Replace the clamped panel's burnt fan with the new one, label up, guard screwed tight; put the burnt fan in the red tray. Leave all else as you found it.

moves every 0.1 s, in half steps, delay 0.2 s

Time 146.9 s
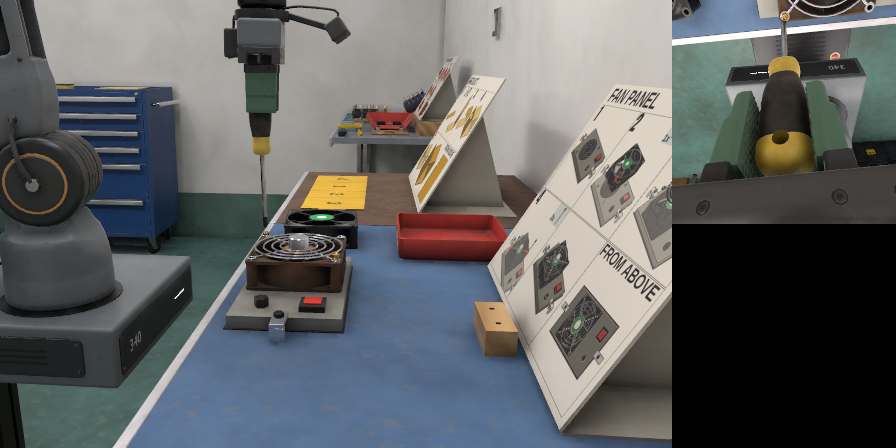C515 R476515459499600500496500400031e393459448

R501498497500574500500
R503500501498572501500
R500500500500572500500
R500500500500574500500
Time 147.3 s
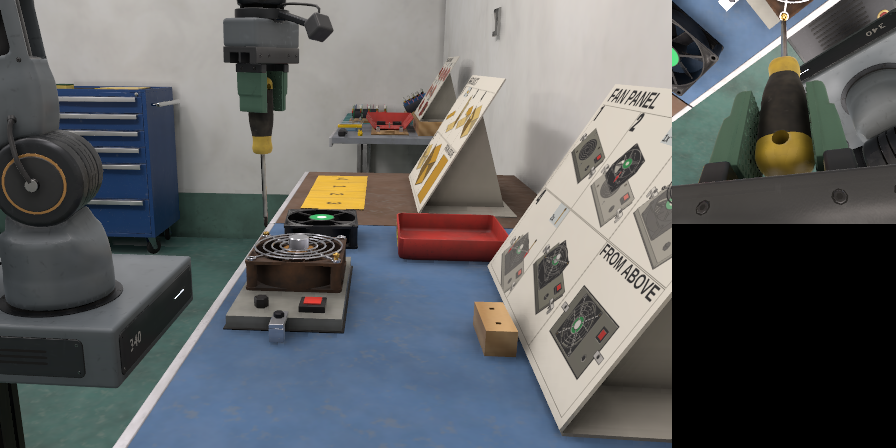C515 R476515458499600500445500417031e393459448

R500500500500574500500
R501500502500556500500
R500498500500526500500
R500498500500506500500
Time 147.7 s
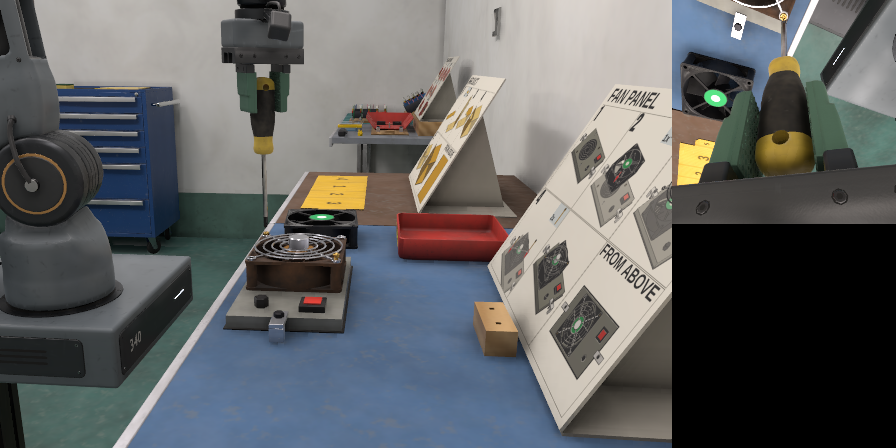C515 R476515458499600501410500456031e393459448

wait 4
R501500497
hold
hold
R502500499
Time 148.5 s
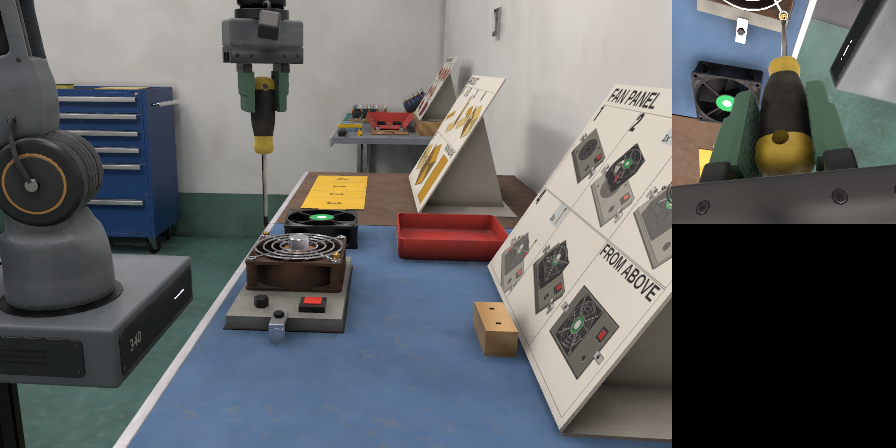C515 R476515458499600501408500462031e393459448

hold
R500500500500502500500
hold
hold
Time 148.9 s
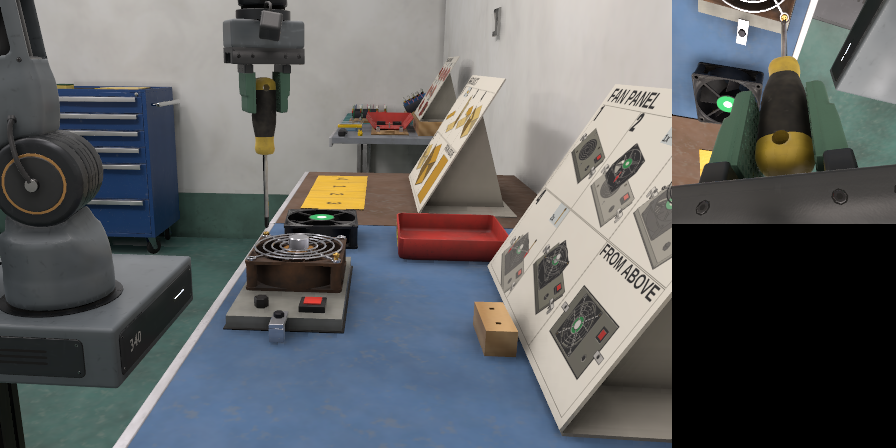C515 R476515458499600501407500462031e393459448

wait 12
R502502499
R502504499
R500504500
R498504501
R500504500
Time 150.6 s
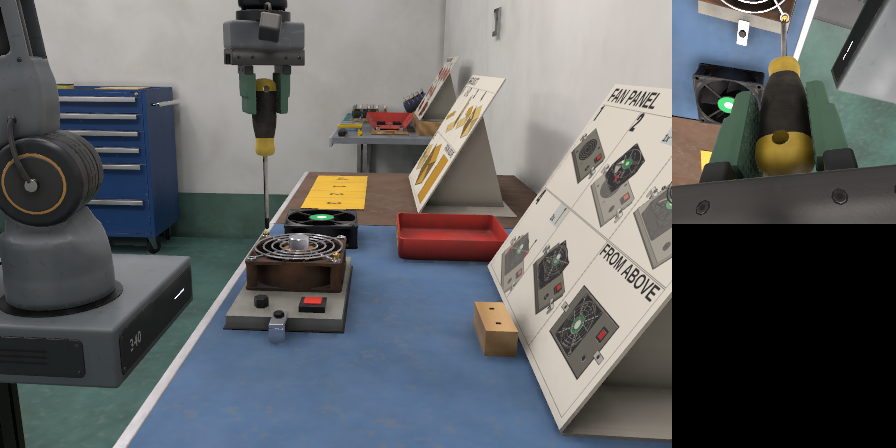C515 R477516458499600501407500463031e393459448

R500504500
R500504500
R500504500
R500504500
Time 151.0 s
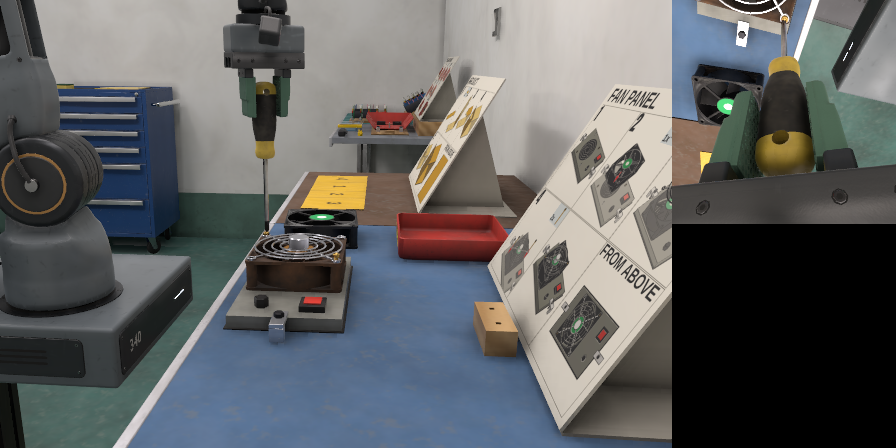C515 R476517458499600501407500463031e393459448

R500504500
hold
R500500500500500500500
hold
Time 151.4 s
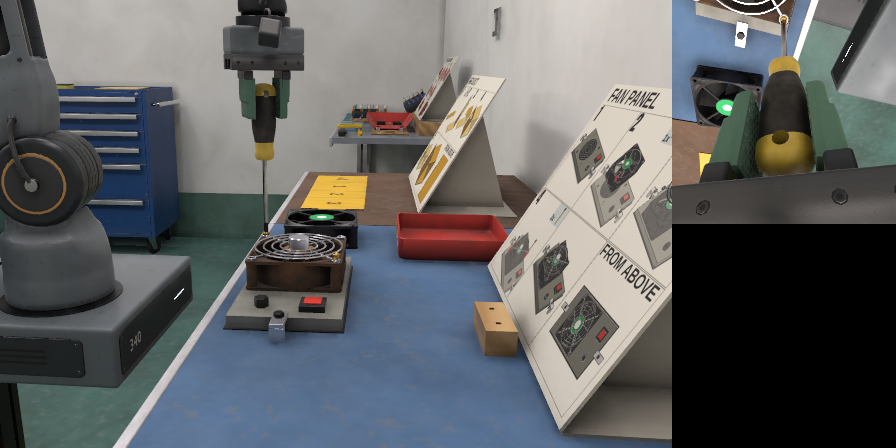C515 R476517458499600501407499463031e393459448

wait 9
R500502500
hold
hold
R500504500500496500500
R500504500500490500500
R500504500500486500500
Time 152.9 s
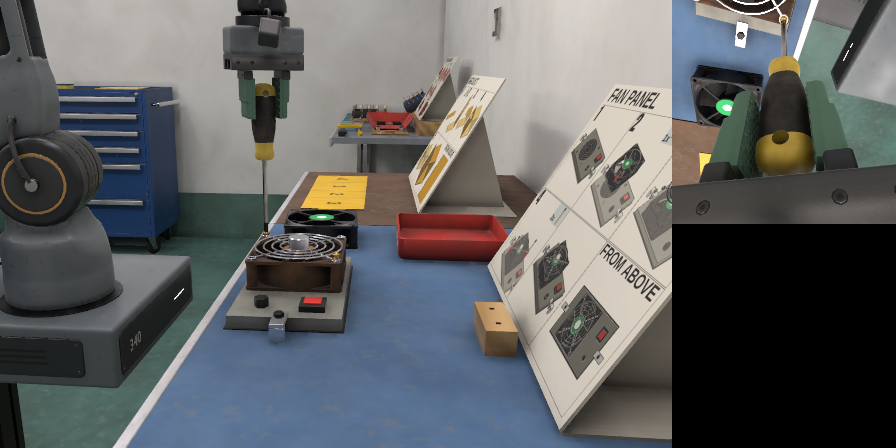C515 R476517458499600501407500463031e393459448

R500502500500484500500
R500502500500484500500
R500504500500484500500
R500504500500482500500
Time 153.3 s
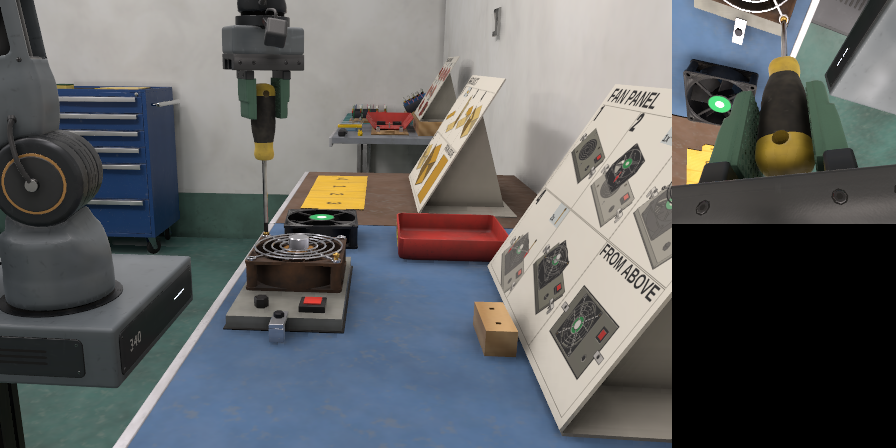C515 R476517458499600500411500454031e393459448

R500502500500482500500
R500502500500484500500
R500504500500484500500
R500502500500484500500
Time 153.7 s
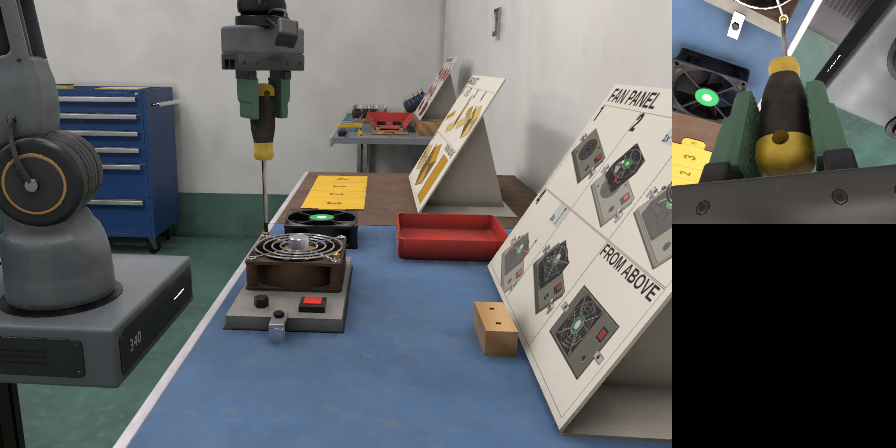C515 R476517458499600500418500443031e393459448

R502502499501484502500
R502504499501484502500
R500504500500484500500
R500502500500482500500
